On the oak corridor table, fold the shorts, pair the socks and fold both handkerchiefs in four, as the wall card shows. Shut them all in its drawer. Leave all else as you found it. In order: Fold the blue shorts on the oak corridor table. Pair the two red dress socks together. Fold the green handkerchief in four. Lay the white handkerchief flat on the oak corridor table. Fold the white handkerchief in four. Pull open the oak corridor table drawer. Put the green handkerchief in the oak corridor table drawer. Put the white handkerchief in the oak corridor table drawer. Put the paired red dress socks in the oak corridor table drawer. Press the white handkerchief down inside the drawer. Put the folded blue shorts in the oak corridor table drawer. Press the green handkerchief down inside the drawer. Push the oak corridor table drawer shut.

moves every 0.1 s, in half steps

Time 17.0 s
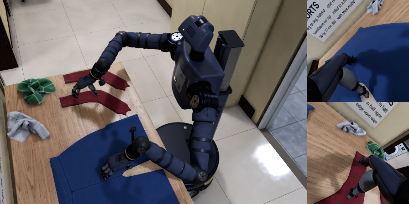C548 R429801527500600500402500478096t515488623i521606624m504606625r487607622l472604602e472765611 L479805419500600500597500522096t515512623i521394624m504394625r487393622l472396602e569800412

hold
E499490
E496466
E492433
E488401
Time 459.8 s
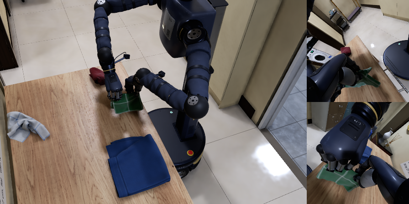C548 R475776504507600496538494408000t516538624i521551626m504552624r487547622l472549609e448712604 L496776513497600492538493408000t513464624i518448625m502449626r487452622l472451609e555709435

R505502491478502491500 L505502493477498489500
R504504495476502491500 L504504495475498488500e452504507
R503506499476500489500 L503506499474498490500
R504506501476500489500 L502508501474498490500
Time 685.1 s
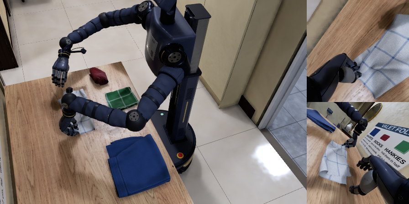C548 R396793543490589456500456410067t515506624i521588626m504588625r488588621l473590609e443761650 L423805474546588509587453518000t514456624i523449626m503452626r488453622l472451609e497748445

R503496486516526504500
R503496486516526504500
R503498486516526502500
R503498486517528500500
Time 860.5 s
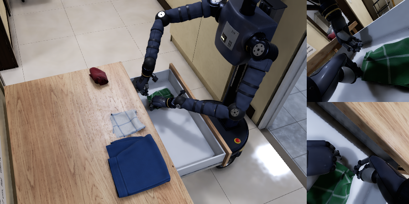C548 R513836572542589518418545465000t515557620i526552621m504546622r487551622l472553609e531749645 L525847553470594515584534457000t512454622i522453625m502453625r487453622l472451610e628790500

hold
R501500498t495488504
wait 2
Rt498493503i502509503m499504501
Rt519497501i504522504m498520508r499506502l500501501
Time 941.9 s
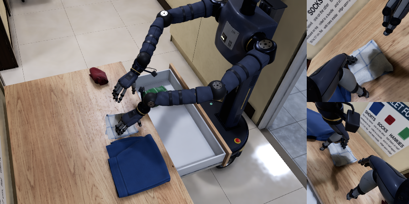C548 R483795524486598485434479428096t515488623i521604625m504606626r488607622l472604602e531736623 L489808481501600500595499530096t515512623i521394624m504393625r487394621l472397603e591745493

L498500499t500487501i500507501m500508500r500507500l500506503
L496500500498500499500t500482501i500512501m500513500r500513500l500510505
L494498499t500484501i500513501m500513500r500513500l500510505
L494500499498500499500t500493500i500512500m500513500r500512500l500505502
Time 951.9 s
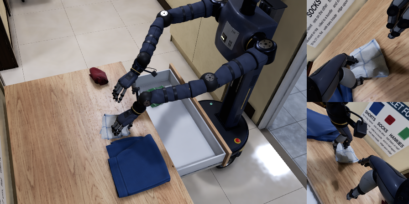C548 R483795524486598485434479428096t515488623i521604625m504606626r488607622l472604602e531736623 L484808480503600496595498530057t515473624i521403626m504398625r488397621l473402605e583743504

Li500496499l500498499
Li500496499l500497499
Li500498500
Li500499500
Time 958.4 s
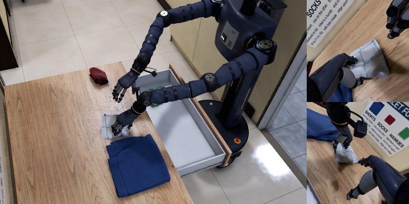C548 R483795524486598485434479428096t515488623i521604625m504606626r488607622l472604602e531736623 L484807480503600496595498530060t515472624i521397625m504398625r488397621l473400605e583743504

L519494507
L521482508
L516470508
L507468508500502504500
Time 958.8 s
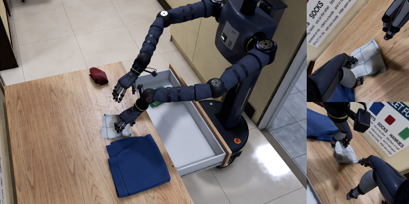C548 R483795524486598485434479428096t515488623i521604625m504606626r488607622l472604602e531736623 L488803482503600495595499530060t515472624i521397625m504398625r488397621l473400605e589742495

L501476507497504510500
L496486507498506517500
L496492505499506520500
L499498502500504513500
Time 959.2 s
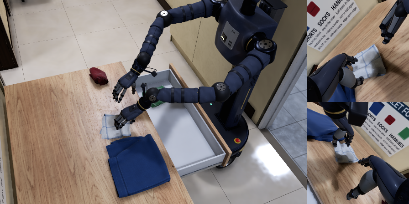C548 R483795524486598485434479428096t515488623i521604625m504606626r488607622l472604602e531736623 L487800483491599494596510526060t515472624i521397625m504398625r488397621l473400605e594743489

L499498502
hold
hold
hold
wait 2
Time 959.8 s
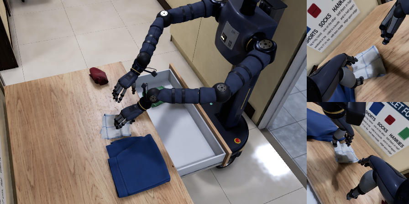C548 R483795524486598485434479428096t515488623i521604625m504606626r488607622l472604602e531736623 L487800483490599495596511526060t515472624i521397625m504398625r488397621l473400605e595743488

hold
L495498502497504510500t500503500i500505500m500507500r500507500l500506503
L488498503498506519500i500510500m500513500r500512500l500510504
L484498501498508523500i500511499m500513500r500512500l500511504e514508489
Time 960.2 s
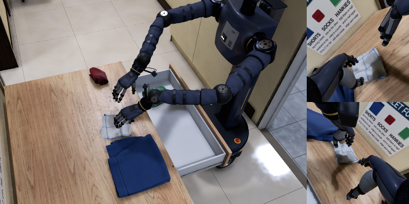C548 R483795524486598485434479428096t515488623i521604625m504606626r488607622l472604602e531736623 L485800484481598494595520523053t515475624i521406626m504407625r488406621l473408608e596745487

L480498499498508523500i500510499m500512500r500512500l500509502
L479498498496506522500i500512500m500512500r500512500l500514501
L479500498498506519500i500514500m500512500r500512500l500512500
L480500499499504515500t500505500i500513500m500512500r500512500l500511500
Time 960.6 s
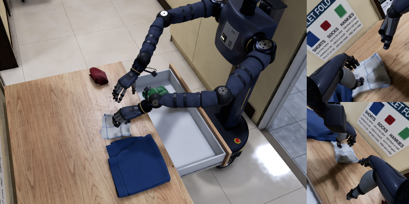C548 R483795524486598485434479428096t515488623i521604625m504606626r488607622l472604602e531736623 L480799483466594493592534518039t515475624i521421625m504422625r488421621l473423609e597747487

L486500497499502511500i500512500m500510500r500511500l499504500
Lt500495499i500501500m500500499r500504500l499501500
L498500499t500500501i500501500m500502500r500502500l500502500
Lt500498500i500503500m500502500r500502500
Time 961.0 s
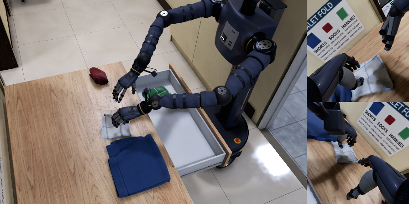C548 R483795524486598485434479428096t515488623i521604625m504606626r488607622l472604602e531736623 L478799483463593493591537517034t515476624i521427625m504428625r488428622l472427609e596748488

Lt500494499i500507499
Lt500499500i500503500
Lt500493499i500502500m500501500
Lt501486497i500506499m500504499
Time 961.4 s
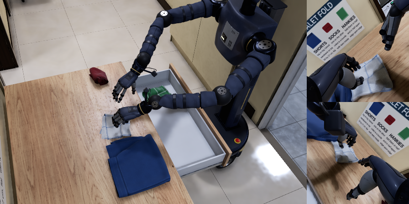C548 R483795524486598485434479428096t515488623i521604625m504606626r488607622l472604602e531736623 L478799483463593493591537517025t515471623i521432625m504431625r488430621l473428609e596748488

Lt500503500i500499500m500500501
Lm500499501
Lt499510502
hold
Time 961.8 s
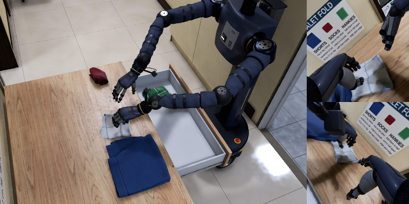C548 R483795524486598485434479428096t515488623i521604625m504606626r488607622l472604602e531736623 L478799483463593493591537517030t515476624i521431625m504431626r488430621l473428609e596748488

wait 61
L511512496
L519524494
L514530494
L504524497
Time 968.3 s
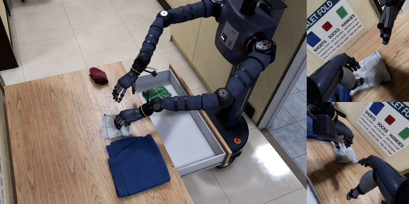C548 R483795524486598485434479428096t515488623i521604625m504606626r488607622l472604602e531736623 L481803482463593493591537517030t515476624i521431625m504431626r488430621l473428609e599750487

L499518502
L503512504
L511506510
L519502516500496500500
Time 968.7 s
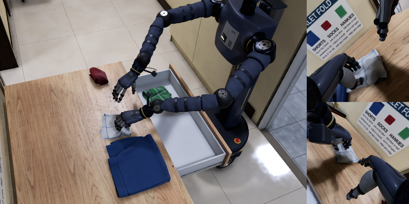C548 R483795524486598485434479428096t515488623i521604625m504606626r488607622l472604602e531736623 L481806483463593493591537517028t515474624i521431625m504430626r488430621l473428609e599752487

L527502522500492500500t501502501
L532502529500492500500
L535502533500492500500t501503501
L537502534500490500500t500504501e528518487
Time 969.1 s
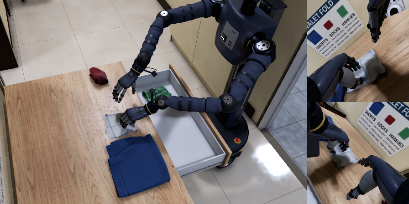C548 R483795524486598485434479428096t515488623i521604625m504606626r488607622l472604602e531736623 L488806488463593491590538522028t515473624i521431625m504430626r488430621l473428609e606757484

L537502534500490500500
L536502531500492500500t500504500
L532502529501492498500t501504500
L528502525501492498500t501504500
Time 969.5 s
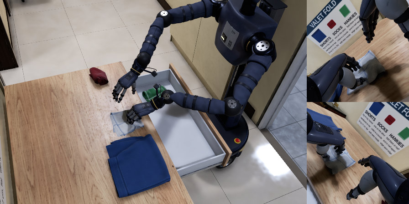C548 R483795524486598485434479428096t515488623i521604625m504606626r488607622l472604602e531736623 L495806495464593488588538528029t515475624i521431625m504430626r488430621l473428609e611761482

L522502519t501504500
L515502514500496500500
hold
Lt500503501
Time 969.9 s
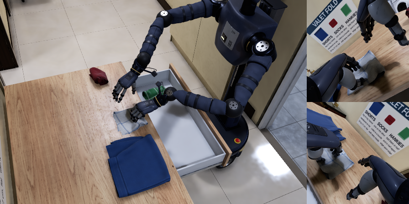C548 R483795524486598485434479428096t515488623i521604625m504606626r488607622l472604602e531736623 L499806498464593487587538531031t515476624i521431625m504430626r488430621l473428609e613763482

hold
hold
hold
hold
hold
hold
Lt500502500
hold
Lt499502500
hold
hold
hold
Lt500502501
hold
L500502500
hold
hold
hold
hold
hold
hold
Lt501503500
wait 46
Lt500503501
hold
Lt501507501i500496501m500496500r500496500l500497500
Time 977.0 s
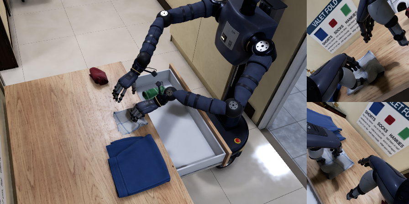C548 R483795524486598485434479428096t515488623i521604625m504606626r488607622l472604602e531736623 L499806498465593487587538531030t515476625i521431625m504430626r488430621l473428609e612762482

R496496509500498500500 L500496500t501517500i500488500m500488499r500488500l500491500
R492494521500496500500 L500488500t501529499i500480500m500484500r500480500l500481499
R487490531498492499500 L500480500t501537497i500477500m500480501r500482501l499478496
R486486538498490499500 L502476501t500532495m500483500r500484500
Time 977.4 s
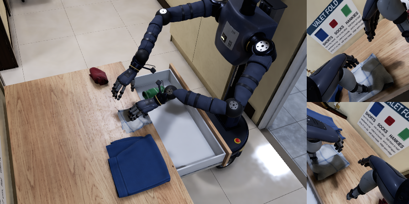C548 R481793529487598484437479425096t515488623i521604625m504606626r488607622l472604602e530735628 L499803498465593488587537531084t516507624i521407626m504410626r488409622l472406607e612762482

R483484543500492500500 L502482501t500522494
R485486544500492500500 L502488501500500500500t499499500r500495499
R485488544500490500500 L506494505501498498500t499488503
R483488543500490500500 L514496511t499486504
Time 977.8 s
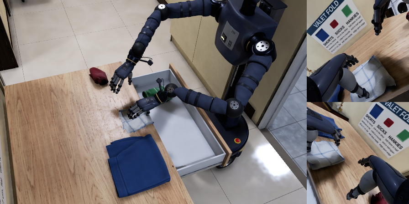C548 R478790538487598483442479421096t515488623i521604625m504606626r488607622l472604602e528734637 L500801499466593488587537532092t515510623i521403626m504403625r488403621l473405607e613761481

R483486543500490500500e495486538 L520500519502498496500t500491502
R483484543500492500500 L524500519502496496500
R484484541500492500500 L525500521502496496500
R484488541501490498500 L525502521500496496500t500499500e506500496
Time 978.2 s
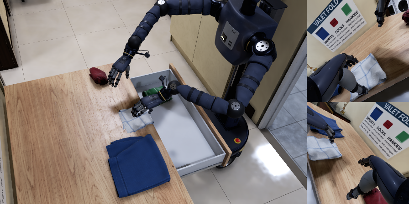C548 R474787547488598482447479418096t515488623i521604625m504606626r488607622l472604602e528731645 L505801503468594488587534535086t515504624i521403626m504403625r488402621l473405607e614762480

R485488540501492498500 L519502516e502498496
R488490534500494500500 L513502511501498498500
R492492525500494500500 L508506506501498498500
R493494519500496500500 L504508502
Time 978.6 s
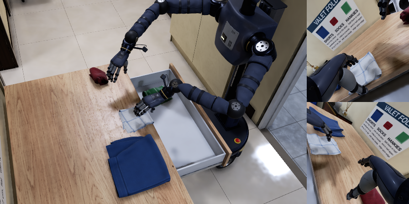C548 R472785554490598482452479415096t515488623i521604625m504606626r488607622l472604602e528732651 L508802505470594487587533536086t515504624i521403626m504403625r488402621l473405607e615762480

R496496509500498500500
hold
L500500500
hold
L500500500
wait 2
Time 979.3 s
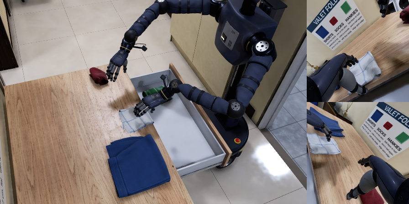C548 R471785554490598482452479415096t515488623i521604625m504606626r488607622l472604602e528732652 L508802505470594487587533536086t515504624i521403626m504403625r488402621l473405607e615762480

L500510500
L500520500
L498526499
L498524499
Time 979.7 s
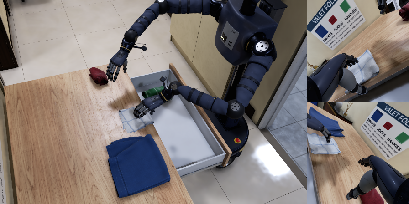C548 R471785554490598482452479415096t515488623i521604625m504606626r488607622l472604602e528732652 L507807505470594487587533536086t515504624i521403626m504403625r488402621l473405607e615764481

L500520500
L500516500
L500516500
L500520500
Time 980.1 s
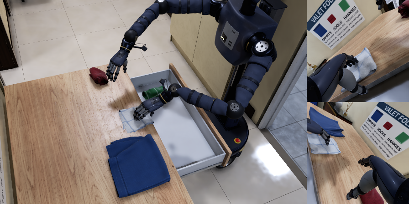C548 R471785554490598482452479415096t515488623i521604625m504606626r488607622l472604602e528732652 L507810505470594487587533536086t515504624i521403626m504403625r488402621l473405607e615765482

L500518500
L500512500
L507506504498500504500
L515506505496500509500
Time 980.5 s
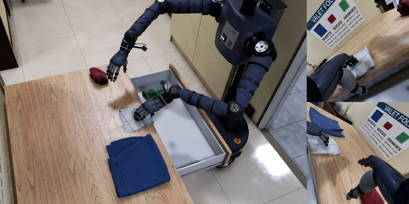C548 R471785554490598482452479415096t515488623i521604625m504606626r488607622l472604602e528732652 L508813505468594486587535536086t515504624i521402625m504402625r488402621l473405607e616767483

L522510509495500515500
L526512510493500519500e532520498
L528512511493500519500
L528510511493500519500
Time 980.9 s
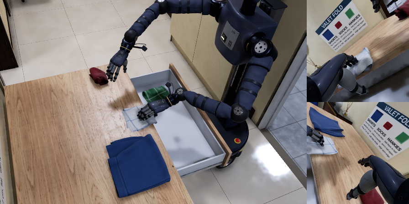C548 R471785554490598482452479415096t515488623i521604625m504606626r488607622l472604602e528732652 L513814507456588482581548534087t515504624i521402625m504402625r488402621l473405607e623771483

L528510511490500520500
L526512510490500520500
L525512512492500521500
L525510512492500521500
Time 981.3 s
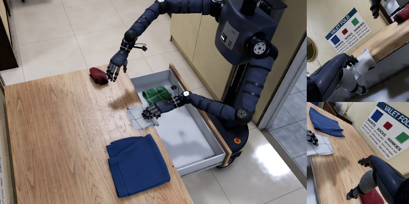C548 R471785554490598482452479415096t515488623i521604625m504606626r488607622l472604602e528732652 L518816509443579476573562530087t515504624i521402625m504402625r488402621l473405607e630777484

L523510511493500519500
L521508508493500514500
L514506507495500511500
L509504504496500507500
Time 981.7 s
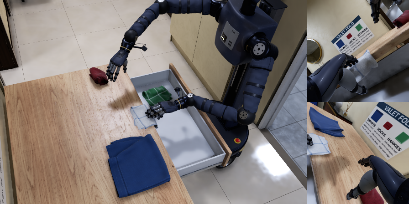C548 R472785554490598482452479415096t515488623i521604625m504606626r488607622l472604602e528732652 L522817511436572473566570527086t515504624i521402625m504402625r488402621l473405607e634781486

L505504503498500504500
L502502501
hold
hold
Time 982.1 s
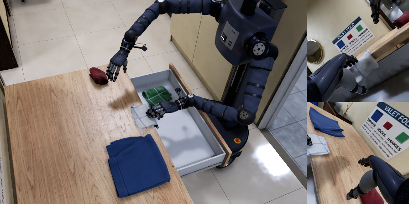C548 R471785554490598482452479415096t515488623i521604625m504606626r488607622l472604602e528732652 L522818511435571473565571527087t515504624i521402625m504402625r488402621l473405607e635781487

Li500502500
Lm500501500
hold
L498502499m500502500
hold
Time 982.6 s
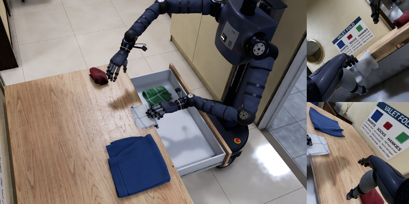C548 R472785554490598482452479415096t515488623i521604625m504606626r488607622l472604602e528732652 L522818511435571473565571527086t515504624i521402625m504402625r488402621l473405607e635781487

hold
Lm500501501
hold
hold
hold
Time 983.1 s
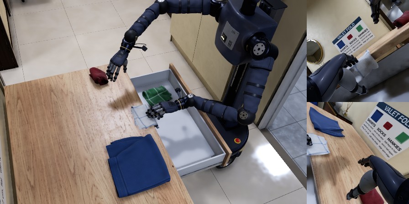C548 R472785554490598482452479415096t515488623i521604625m504606626r488607622l472604602e528732652 L522818511435571473565571527086t515504624i521402625m504402625r488402621l472405607e635781487

L500502500m500502500
hold
hold
hold
hold
hold
Li500502501
hold
hold
hold
hold
Li501502500m501502500
hold
hold
Lm500502500
hold
Li500502501
hold
Li499503501
Li499503500
hold
hold
Lm499502500
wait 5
Lm500502500
hold
Lm501501500
Li501502501
hold
hold
hold
Li500503500
Lm500501501
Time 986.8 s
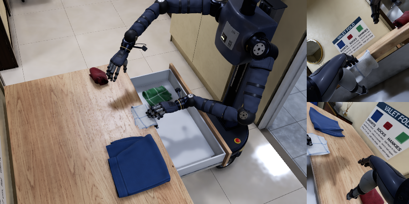C548 R472785554490598482452479415096t515488623i521604625m504606626r488607622l472604602e528732652 L522818511435570473565571527086t515504624i521403625m504403625r488402621l472404607e635782487

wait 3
Li499502500l500498499
Lm499502500
hold
Li500502501
hold
Lm500502500
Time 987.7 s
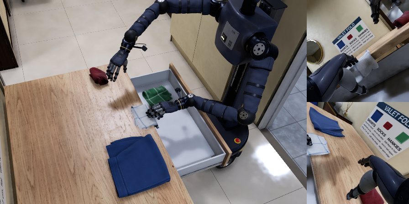C548 R472785554490598482452479415096t515488623i521604625m504606626r488607622l472604602e528732652 L522818511435570473565571527086t515504624i521403626m504403626r488402621l473404607e635782487

hold
hold
hold
Lm501502500
hold
hold
hold
Lm500501500
hold
hold
hold
hold
Li501502500
hold
hold
Li500502500
hold
hold
hold
Lm499502500
hold
hold
Lm500502500
Li500502501
hold
Li499502501
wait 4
Li500503500
hold
hold
Li501502501
Lm501502501
hold
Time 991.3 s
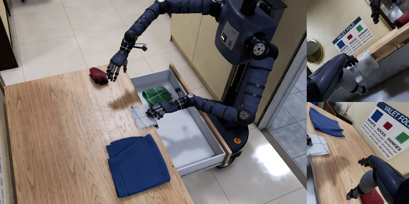C548 R472785554490598482452479415096t515488623i521604625m504606626r488607622l472604602e528732652 L522818511435570473565571527086t515504624i521403626m504403626r488402621l473404606e635782487

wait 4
Li500503500m500501500
hold
hold
Li499502500m499501499
hold
hold
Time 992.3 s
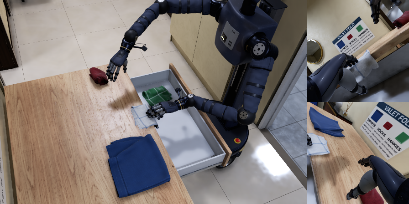C548 R471785554490598482452479415096t515488623i521604625m504606626r488607622l472604602e528732652 L522818511435571473565571527086t515504624i521403625m504402625r488402621l473403606e635782487

hold
hold
Lm500502501
hold
Li500503501m501502501
hold
hold
Li501503500
hold
hold
Li500502501
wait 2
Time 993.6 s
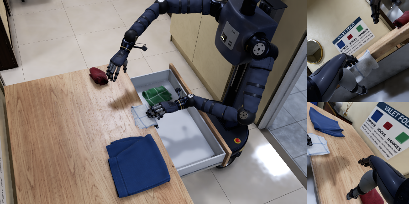C548 R472785554490598482452479415096t515488623i521604625m504606626r488607622l472604602e528732652 L522818511435570473565571527086t515504624i521403626m504403625r488402621l473403606e635782487

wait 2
Lm499501500
L498502499i499502500
L495502497
L489502495
L486502493m500501500e487494498
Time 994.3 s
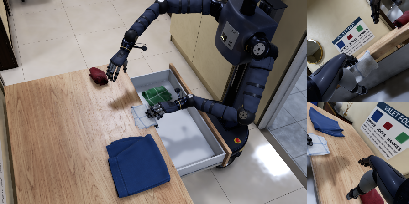C548 R472785554490598482452479415096t515488623i521604625m504606626r488607622l472604602e528732652 L521817511434570473565571527086t515504624i520403625m503403625r488402621l473403606e634781487

L484502492
L484502492m501501500
L487502494
L489502495i501501501
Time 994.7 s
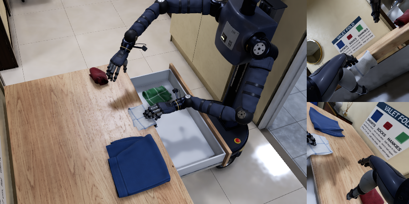C548 R472785554490598482452479415096t515488623i521604625m504606626r488607622l472604602e528732652 L518818509435570473565571527085t515504624i520403625m504403625r488402621l473403606e632781487

hold
L496502498
hold
Li500502500
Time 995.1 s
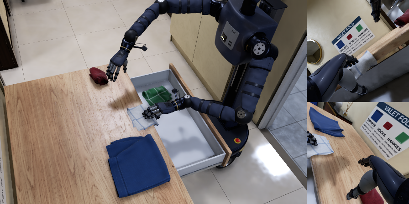C548 R472785554490598482452479415096t515488623i521604625m504606626r488607622l472604602e528732652 L517817509435570473565571527086t515504624i521403626m504403625r488402621l473403606e632781487

hold
hold
Lm499500500
Li500501500
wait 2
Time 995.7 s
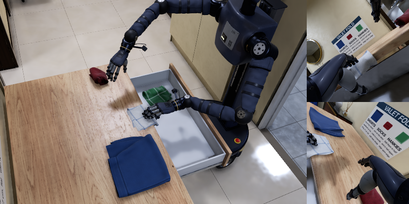C548 R472785554490598482452479415096t515488623i521604625m504606626r488607622l472604602e528732652 L517818509435571473565571527086t515504624i521402625m504403625r488402621l473403606e631781487

hold
hold
Li499502500
Lm501500500
hold
Li500502500
hold
hold
Lm500501501
Li500502501
hold
hold
Lm499501500
hold
hold
Lm500501500
hold
hold
hold
Li501502500
Lm500502499
hold
hold
Li500502501m500501500
hold
Lm500501501
hold
hold
Li499502500
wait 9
Li500501501
Lm501500500
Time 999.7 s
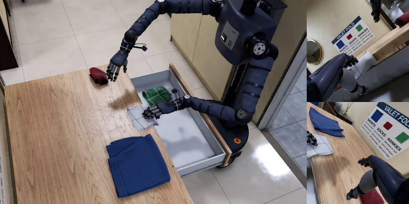C548 R472785554490598482452479415096t515488623i521604625m504606626r488607622l472604602e528732652 L517818509435571473565571527086t515504624i521402626m504403625r488402621l473403606e632781487

hold
hold
Lm500501500
hold
Li501503500
hold
hold
Li500502500
hold
Lm499501501
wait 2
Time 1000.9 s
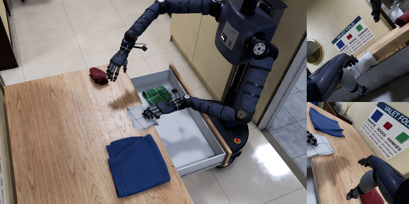C548 R472785554490598482452479415096t515488623i521604625m504606626r488607622l472604602e528732652 L517818509435571473565571527086t515504624i521403625m504402626r488402621l473403606e632781487

Lm500501500
Li499502500
hold
hold
hold
hold
Li500502501
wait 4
Lm500502499
hold
hold
Li501502500
hold
Lm500500501
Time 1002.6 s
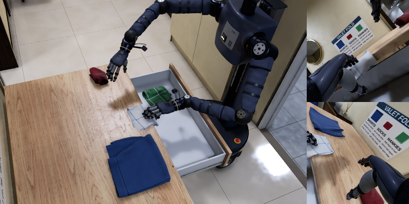C548 R472785554490598482452479415096t515488623i521604625m504606626r488607622l472604602e528732652 L517818509435571473565571527086t515504624i521403625m504403625r488402621l473403606e632781487

hold
hold
Li500502501
Lm501501500
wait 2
Li499502500
hold
Lm500501500
hold
